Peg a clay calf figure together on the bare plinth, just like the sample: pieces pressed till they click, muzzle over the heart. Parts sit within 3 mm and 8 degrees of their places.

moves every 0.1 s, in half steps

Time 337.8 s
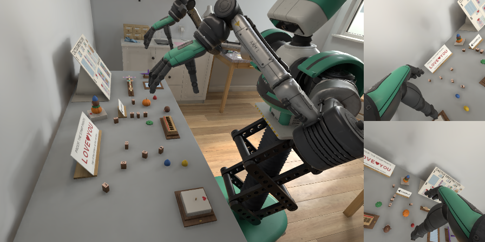C533 R478557489501600500400501495096t515488623i521606624m504606625r487607622l472604602e549556543 L498557380501600500600499505096t515512623i521394624m504394625r487393622l472396602e571550324

hold
B502497503
B509488510
B518476520
B526465529
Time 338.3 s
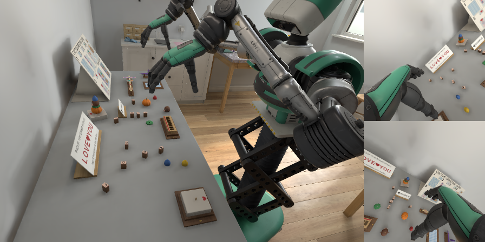C533 R472556489500600501400500491096t515488623i521606624m504606625r487607622l472604602e543556545 L497557380500600500600500509096t515512623i521394624m504394625r487393622l472396602e571550327

B532457536
B537452541
B539450543
B537452541
B532457536
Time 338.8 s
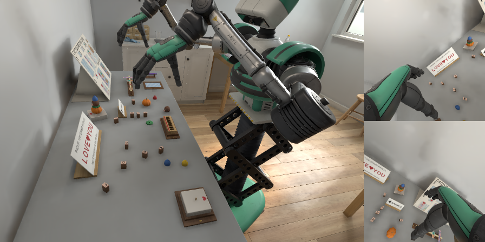C533 R446557491501600500403501478096t515488623i521606624m504606625r487607622l472604602e511556556 L485557387501600500598499522096t515512623i521394624m504394625r487393622l472396602e568550343

R502498498 B526465529
B518476521
B509488511
L508498494
hold
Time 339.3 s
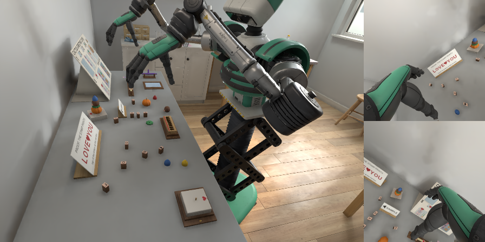C533 R437557490501600500404501473096t515488623i521606624m504606625r487607622l472604602e495556558 L482557388501600500596499527096t515512623i521394624m504394625r487393622l472396602e566550350

hold
hold
hold
hold
hold
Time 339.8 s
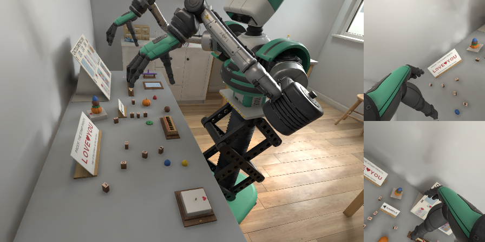C533 R437557490501600500404501473096t515488623i521606624m504606625r487607622l472604602e495556559 L482557388501600500596499527096t515512623i521394624m504394625r487393622l472396602e566550350

hold
hold
hold
hold
Li501500500r500507501l500501501
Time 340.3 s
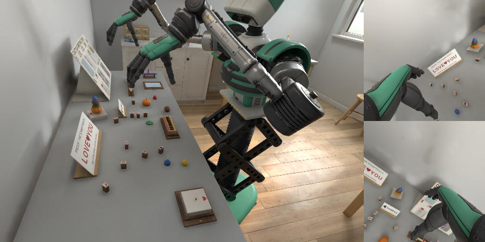C533 R437557490501600500404501473096t515488623i521606624m504606625r487607622l472604602e495556558 L482557388501600500596499527096t515512623i521394624m504394625r487393622l472396602e566550350

Li502500500m501500500r500533498l501518507
Lm502500500r501561474l505549500
Li502500500r502555453l507562474
Lr500530451l505543454
Lr501507470l501516460
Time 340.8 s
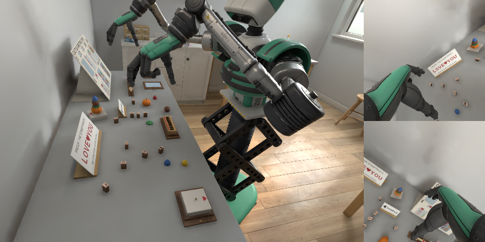C533 R437557490500600500404501473096t515488623i521606624m504606625r487607622l472604602e495556558 L482557388501600500596499527096t515512623i524395624m506394625r489460573l478462572e566550350

Lr501501489l500500481
Lr501500496l500500494
R504496506 L498504510500502500500t500495501i500508501m500505500l501500497
R513492515500502500500 L495516530500508502500t500490501i500514501m500511500
R525486529500504502500 L492532556500516502500t500489501i500514500m500512500
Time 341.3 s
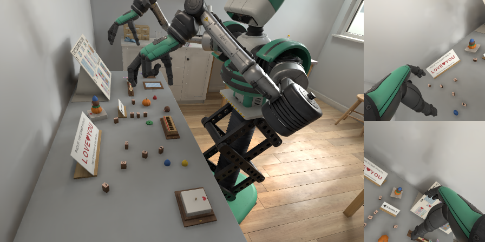C533 R439556492500600500404500474096t515488623i521606624m504606625r487607622l472604602e496556560 L481559392500600500597500524086t515505624i524406626m506402625r490460566l479461560e565550350

R534480541500506500500 L487546581500522502500t500487500i500511500m500512500
R540476550500506500500 L484556597500528500500t500493500i500505500m500510500
R540476552500508500500e530484547 L482560603500528500500t500494500i500503500m500505500
R542478554500508500500e536476553 L482560603500528500500t500497500m500501500
R542478554500506498500 L482560603500528502500t500490500i500505500m500502500r500500498l500499499
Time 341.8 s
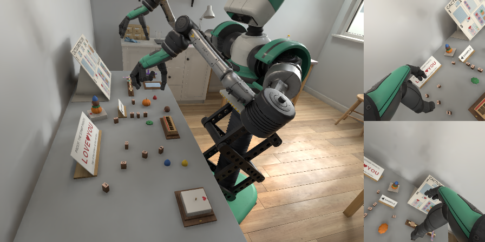C533 R449550505499600500402499480096t515488623i521606624m504606625r487607622l472604602e502552570 L477573416500600500600500501066t515494624i524414625m506412625r490460566l479461560e555556355

R542480554500506498500 L482560603500530500500t500498500i500501500m500501500r499500500l500499500e453526534
R542484552500506498500 L482560601500530500500i500499500m500502500e454524538
R542488554500508500500 L482560601500528500500r500500501l500500501e454526542
R544492556500508500500 L482562601502528502500e454532546
R544494556500508500500 L480558601502528502500e454528550
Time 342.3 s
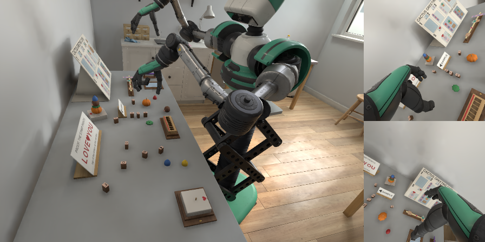C533 R458547517499600500401499485096t515488623i521606624m504606625r487607622l472604602e514550582 L472587439500600499598500478063t515492624i524414625m506414625r490460566l478461560e542563365

R544500554500506498500 L480558601502528500500
R542506554500506498500 L482558603500528500500
R542512554500506498500 L482558603500528502500
R542518554500508500500 L482556603502528502500
R540524552500508500500 L480554603502528502500
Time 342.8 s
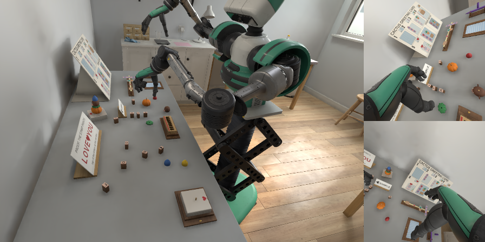C533 R469550532500600500400500492096t515488623i521606624m504606625r487607622l472604602e535544594 L467603467501600500588499452063t515492624i524414625m506414625r490460566l478461560e531570381

R538530548500508500500 L480554605502528502500
R536538547500506500500 L478552605500528502500e469512579
R532538541500506500500 L480548599500526500500e473508579
R526536535500506500500 L484538587502522500500e479504571
R519530525 L487530569502518502500
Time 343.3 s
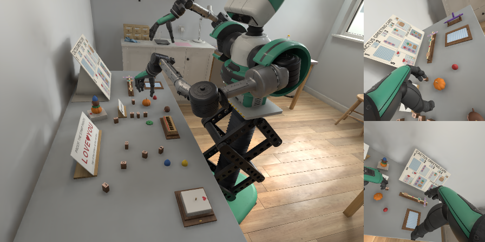C533 R477559543500600500400500497096t515488623i521606624m504606625r487607622l472604602e562535598 L463615492501600500575499434063t515492624i524414625m506414625r490460566l478461560e524573400

R515524517500504500500 L488520549502514502500
R508514510 L493512528
R504506504 L497506512
L498502502500500502500
hold
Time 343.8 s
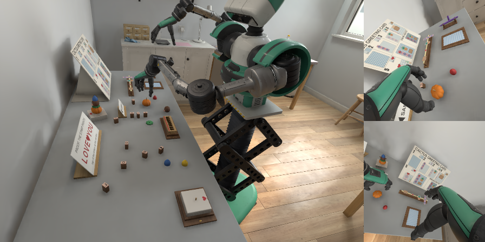C533 R479562544500600500400500499096t515488623i521606624m504606625r487607622l472604602e568534597 L461618497500600500572500430063t515492624i524414625m506414625r490460566l479461560e522574407

hold
L504512504
L506528508
L506546510
L504550506
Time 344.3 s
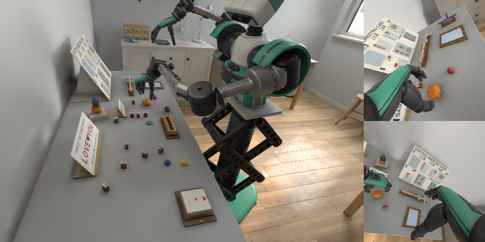C533 R479562544500600500400500499096t515488623i521606624m504606625r487607622l472604602e568534597 L462624499500600500572500430063t515492624i524414625m506414625r490460566l479461560e523576408

L502548504502500498500
L502540502
L500530500500500500500
L500520500
hold
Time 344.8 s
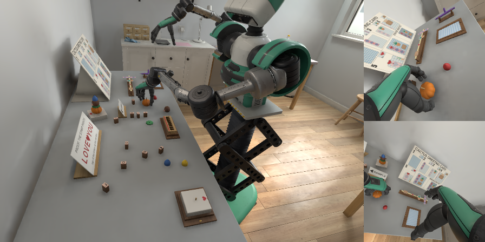C533 R479562544500600500400500499096t515488623i521606624m504606625r487607622l472604602e568534597 L463632499500600500572500430063t515492624i524414625m506414625r490460566l479461560e525580409

hold
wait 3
L502502500
L502504500t500497500i500503500m501503500
Lt500495500i500505500m501505500
Lt500495500i500505500m500505500
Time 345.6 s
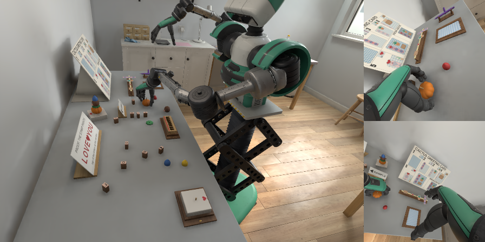C533 R479562544500600500400500499096t515488623i521606624m504606625r487607622l472604602e568534597 L463633499500600500572500430057t515489624i524417625m507417625r490460566l479461560e525581409

Lt500495500i500505500m500505500
Lt500496500i500505500m500505500
Lt500496500i500505500m500505500
Lt500496500i500505500m500505500
Lt500496500i500505500m500505500
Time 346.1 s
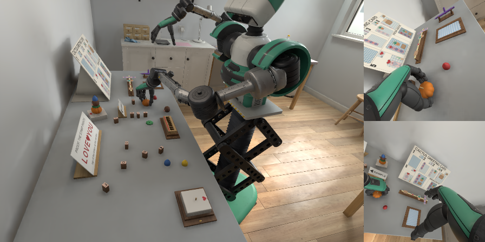C533 R479562544500600500400500499096t515488623i521606624m504606625r487607622l472604602e568534597 L463633499500600500572500430044t515484624i524425625m506425625r490460566l478461560e525581409

Lt500496500i500505500m500505500
Lt500501500i500505500m500500499
Lt500495499i500502500m500503499l500500499
Lt501483497i499506499m500508498r500500498l500500498
Lt502472494i499510498m499513497r500500497l501500497
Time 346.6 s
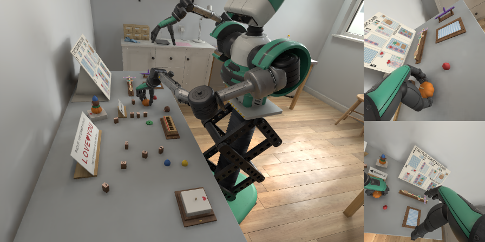C533 R479562544500600500400500499096t515488623i521606624m504606625r487607622l472604602e568534597 L463633499500600500572500430040t515482624i524428626m507427625r490460565l478461559e525581409

Lt502470493i498513497m499514496r500500497
Lt501478495i499511497m500512496r500500497l501499497
L500492500t501480496i499510498m500512497r500500497
L500482498r500500497l500500498
L500466500r500500497l500500498
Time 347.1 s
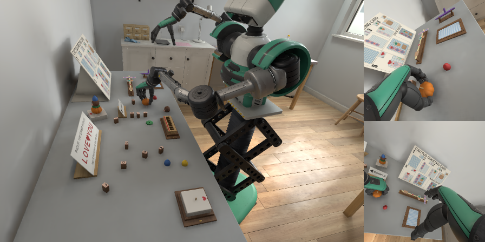C533 R479562544500600500400500499096t515488623i521606624m504606625r487607622l472604602e568534597 L463631499500600500572500430039t515482624i524428625m506427626r490460561l479460555e525580409

L500456500
L502446502t501478495i499510498m500513496r500499497l500499498
L502444500e490472492
L500448500
L500458498r499499499l500499498
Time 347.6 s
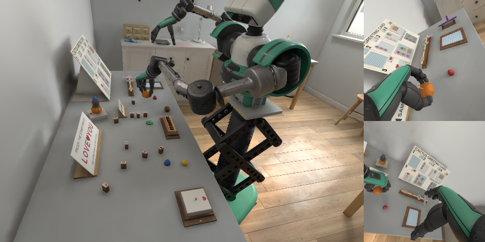C533 R479562544500600500400500499096t515488623i521606624m504606625r487607622l472604602e568534597 L463619499500600500572500430037t515481624i524430625m507427626r490459557l479459552e523575408

L500476500
hold
Li498509498r500499499
hold
hold
L511498476
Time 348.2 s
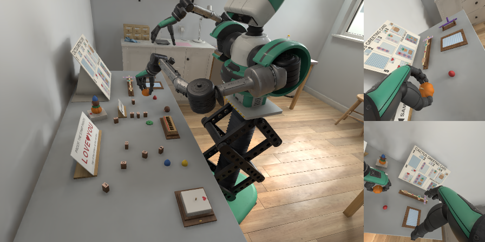C533 R479562544500600500400500499096t515488623i521606624m504606625r487607622l472604602e568534597 L463616499500600500572500430037t515481624i524430625m507427626r490458556l478458551e522574408

L520498449500498500500
L530498415500494500500
L538496396500492500500t502475494i499511497m499514495r500499500
L541494386500492500500t502473493i498512497m499516495e545502392
L543494386500492500500t503470491i498513496m499517494e554494396
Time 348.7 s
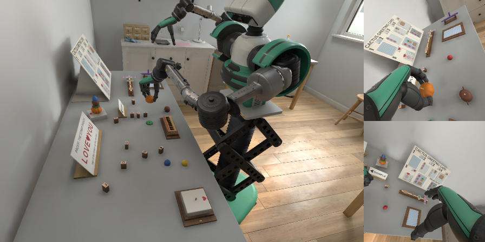C533 R479562544500600500400500499096t515488623i521606624m504606625r487607622l472604602e568534597 L471615476499600501575501434037t515481624i524430625m506428626r490457556l478458551e530576388

L543494386498492498500
L541492386498492498500
L541492386498494498500
L543492386500494498500
L543490386500492498500
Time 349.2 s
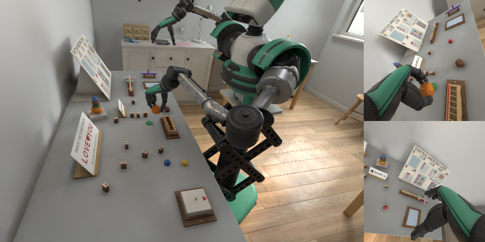C533 R479562544500600500400500499096t515488623i521606624m504606625r487607622l472604602e568533597 L482614448500600501579501439036t516480624i523430625m505428626r490457556l478458551e548574365

L543492386500492498500e593468426
L541490386498492498500t501471492e597460434
L541492386498494498500e602458444
L541492386500492500500e608456453
L541496386500492500500e609452463
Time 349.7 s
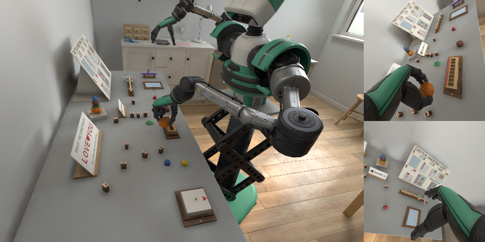C533 R479562544500600500400500499096t515488623i521606624m504606625r487607622l472604602e568534597 L493612420499600501584501445036t516480624i523430625m505428626r490457556l478458551e573564350

L541494386500492498500
L541494386500494498500
L541498386500492498500
L539500388500492500500t499478495i499509498m501513496r500500499
L539502388500492500500t499479495
